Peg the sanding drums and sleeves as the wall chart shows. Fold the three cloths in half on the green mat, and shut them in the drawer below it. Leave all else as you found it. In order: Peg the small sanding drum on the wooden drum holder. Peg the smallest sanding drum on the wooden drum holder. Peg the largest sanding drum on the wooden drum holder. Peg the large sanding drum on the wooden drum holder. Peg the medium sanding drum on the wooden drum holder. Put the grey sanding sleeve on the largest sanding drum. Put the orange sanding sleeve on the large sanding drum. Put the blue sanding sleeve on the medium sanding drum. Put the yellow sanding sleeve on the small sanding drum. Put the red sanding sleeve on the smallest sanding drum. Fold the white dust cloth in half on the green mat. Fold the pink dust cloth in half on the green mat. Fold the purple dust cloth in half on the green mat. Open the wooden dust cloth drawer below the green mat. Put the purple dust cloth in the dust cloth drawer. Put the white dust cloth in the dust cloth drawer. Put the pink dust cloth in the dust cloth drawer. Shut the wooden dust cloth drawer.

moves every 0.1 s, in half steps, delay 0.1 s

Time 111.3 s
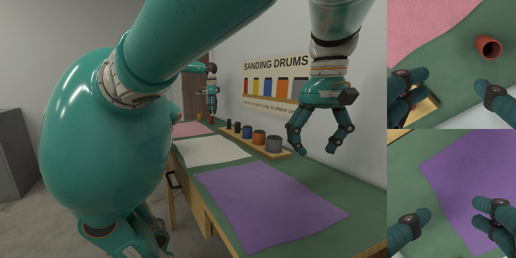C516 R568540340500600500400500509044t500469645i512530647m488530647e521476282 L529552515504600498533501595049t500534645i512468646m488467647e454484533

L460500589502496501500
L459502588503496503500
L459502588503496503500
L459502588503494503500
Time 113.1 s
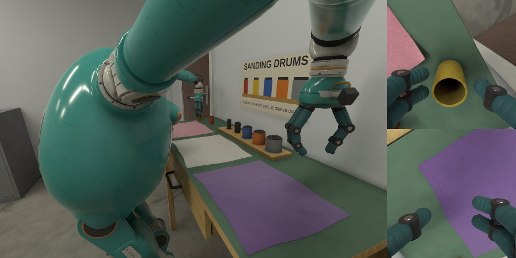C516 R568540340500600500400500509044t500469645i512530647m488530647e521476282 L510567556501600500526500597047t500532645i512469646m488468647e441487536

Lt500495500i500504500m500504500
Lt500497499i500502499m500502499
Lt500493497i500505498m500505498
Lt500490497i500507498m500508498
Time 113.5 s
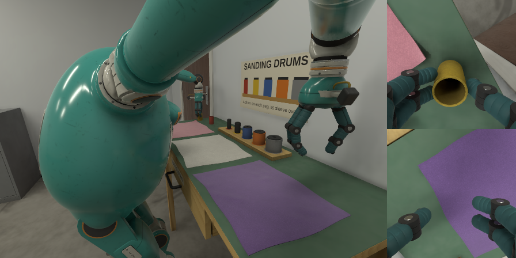C516 R568540340500600500400500509044t500469645i512530647m488530647e521476282 L510567556501600500526500597030t500524645i512477646m488477647e440487536

Lt500491497
Lt500490497i500508498m500508498
hold
Lm500508498
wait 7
L500490500
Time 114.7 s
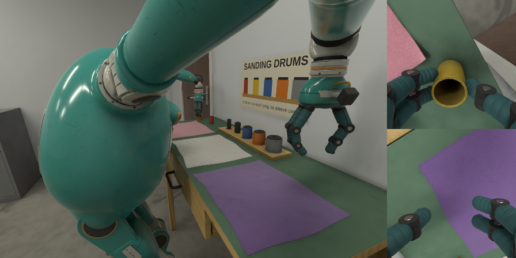C516 R568540340500600500400500509044t500469645i512530647m488530647e521476282 L510567556501600500526500597028t500522645i512478646m488478646e440487536

L500480500
L500466500
L499456498
L500440500
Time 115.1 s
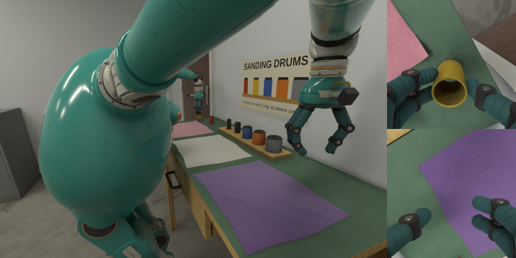C516 R568540340500600500400500509044t500469645i512530647m488530647e521476282 L510561556501600500526500597028t500522645i512478646m488478646e440486536

L499428498e495476495
L506424484
L516428467
L526460443
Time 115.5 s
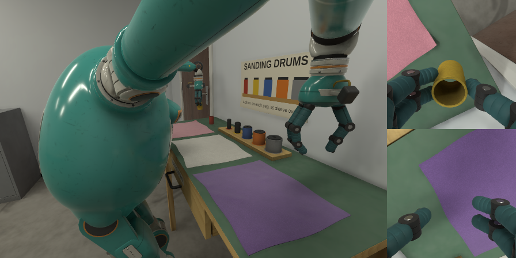C516 R568540340500600500400500509044t500469645i512530647m488530647e521474282 L511546553501600500526500597028t500522645i512478646m488478646e438481535

L538480426
L542496416498500501500
L540500417
L540500417e538496496
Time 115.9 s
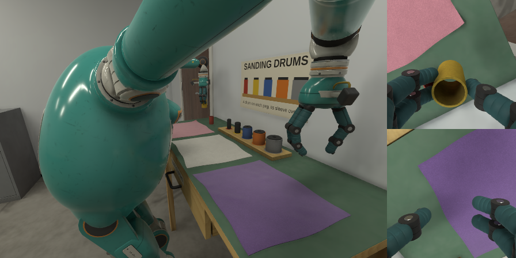C516 R568540340500600500400500509044t500469645i512530647m488530647e521475283 L519542537500600500526500597028t500522645i512478646m488478646e443481534

L542500416e544492492
L541500414
L542496416498500499500
L540500417
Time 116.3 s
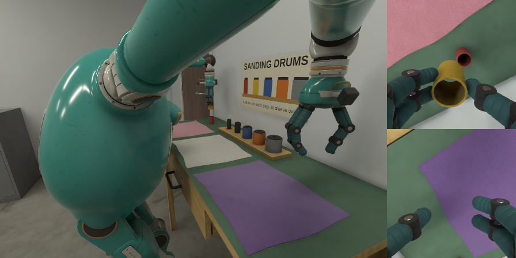C516 R568540340500600500400500509044t500469645i512530647m488530647e521476282 L528542519501600500526500597028t500522645i512478646m488478646e452480533

L540500417
L541500414
L542500416
L542500416498500499500
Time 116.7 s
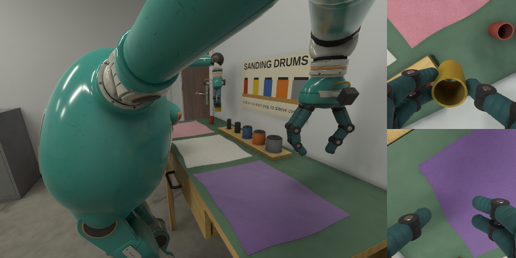C516 R568540340500600500400500509044t500469645i512530647m488530647e521476282 L537542500501600499526501597028t500522645i512478646m488478646e465480530

L540500417
L540500417e564494462
L540500417
L539500421
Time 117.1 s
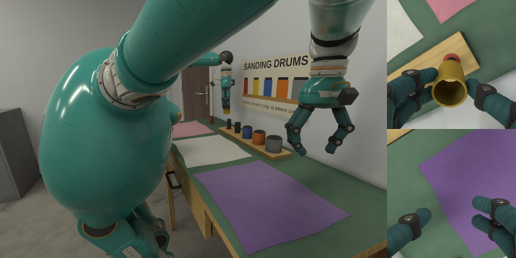C516 R568540340500600500400500509044t500469645i512530647m488530647e521476282 L545542482501600499526501597028t500522645i512478646m488478646e478481523

L535504429
L527510445
L520516459
L513518472
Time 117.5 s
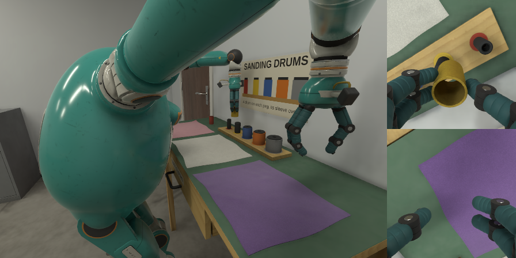C516 R568540340500600500400500509044t500469645i512530647m488530647e521476282 L552543468501600499526501597028t500522645i512478646m488478646e490481514

L509516481
L504510491
hold
L500500500
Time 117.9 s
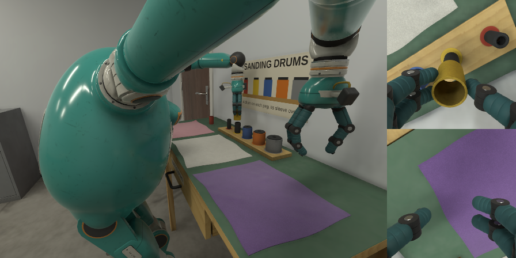C516 R568540340500600500400500509044t500469645i512530647m488530647e521476282 L554546465501600498526501597028t500522645i512478646m488478646e493483511

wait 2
L500502500
L502504499
L502506501
L502510501
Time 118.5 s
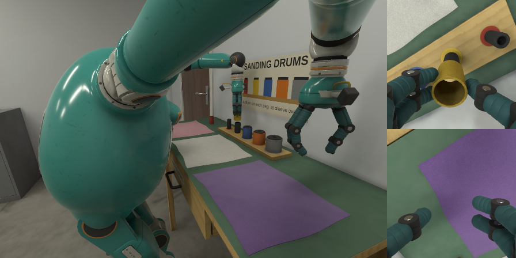C516 R568540340500600500400500509044t500469645i512530647m488530647e521476282 L554546465501600498526501597028t500522645i512478646m488478646e493483511

L502514499
L502516499
L500518500
L500520500
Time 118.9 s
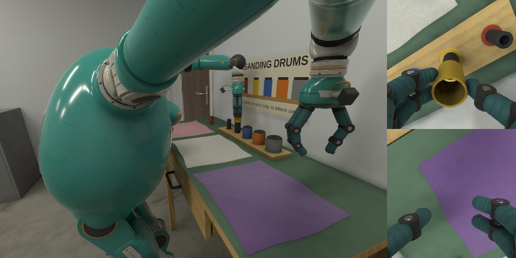C516 R568540340500600500400500509044t500469645i512530647m488530647e521476282 L554549465501600498526501597028t500522645i512478646m488478646e494484511

L500522500
L500520500
L500520500
L500522500
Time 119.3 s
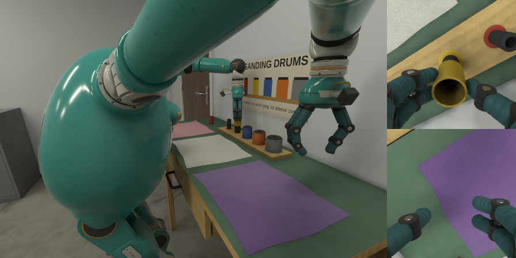C516 R568540340500600500400500509044t500469645i512530647m488530647e521476282 L554553465501600498526501597028t500522645i512478646m488478646e494487511

L500522500
L500520500
L500518500
L500518500
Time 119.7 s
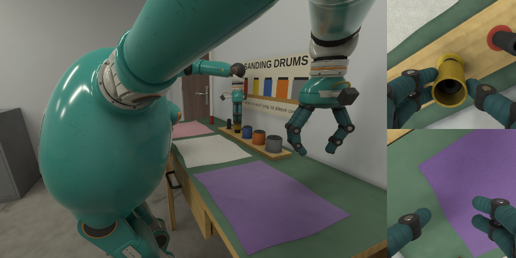C516 R568540340500600500400500509044t500469645i512530647m488530647e521476282 L554558465501600498526501597028t500522645i512478646m488478646e495489511

L500516500
L500512500
L501508502
L501504502
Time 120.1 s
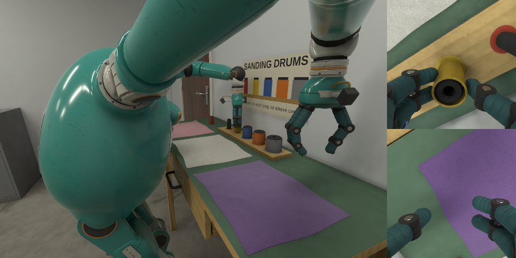C516 R568540340500600500400500509044t500469645i512530647m488530647e521476282 L554562465501600498526501597028t500522645i512478646m488478646e495491511

L500502500
hold
Lm500509497
hold
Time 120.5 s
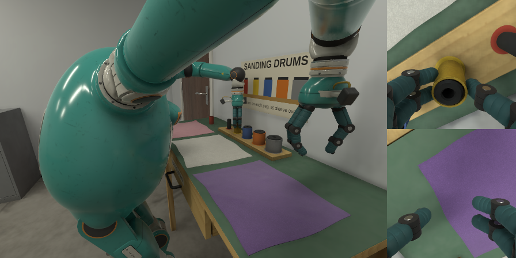C516 R568540340500600500400500509044t500469645i512530647m488530647e521476282 L554562465501600498526501597028t500522645i512478646m488478646e495491511

Lt500493498i500505499m500507498
Lt500498500i500502500m500502500
Lt500501500i500499500m500499500
Lt500502500i500498500m500498500
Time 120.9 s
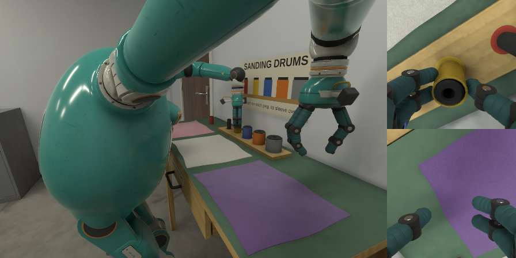C516 R568540340500600500400500509044t500469645i512530647m488530647e521476282 L554562465501600498526501597028t500523645i512478646m488478646e495491511

Lt500503500i500497500m500496500
Lt500504500i500496500m500495500
Lt500506500i500494500m500494500
hold
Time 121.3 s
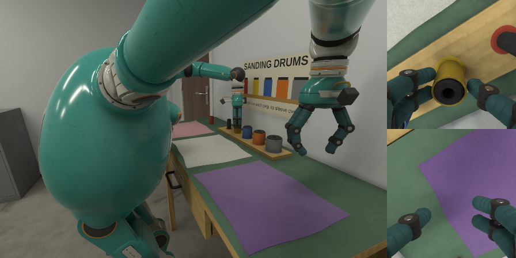C516 R568540340500600500400500509044t500469645i512530647m488530647e521476282 L554562465501600498526501597035t500526645i512475646m488474647e495491511

hold
Lt500502500
hold
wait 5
L500490500t500498500i500501500m500502500
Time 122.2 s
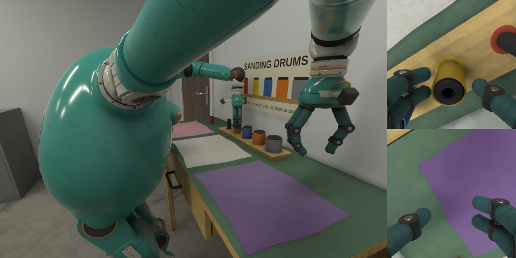C516 R568540340500600500400500509044t500469645i512530647m488530647e521476282 L554562465501600498526501597045t500532645i512470646m488470647e495491511

L500478500t500494499i500504499m500505499
L500464500t500498500i500501500m500502500
L496456507t500501500m500499500
L487460528
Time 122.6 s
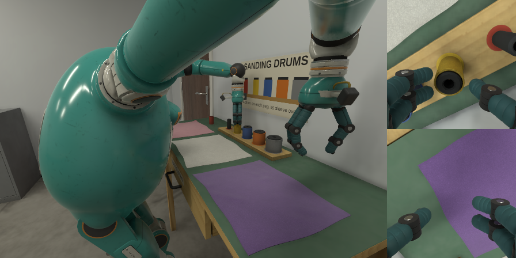C516 R568540340500600500400500509044t500469645i512530647m488530647e521476282 L554556465502600498526501597039t500528645i512472646m488472646e495489512

L475472554500498500500
L466486575500496500500e445484544
L463498586
L462502589502498501500
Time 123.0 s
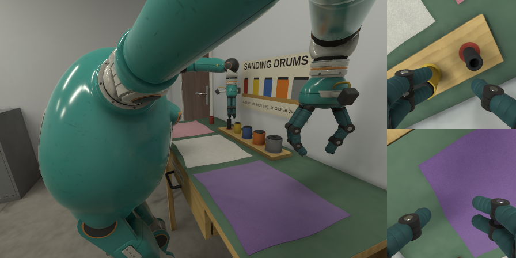C516 R568540340500600500400500509044t500469645i512530647m488530647e521476282 L549551478502600498524501597043t500530645i512471646m488470646e486485518

L460504591502496501500
L460504591501496502500
L460504591501496502500
L460504589
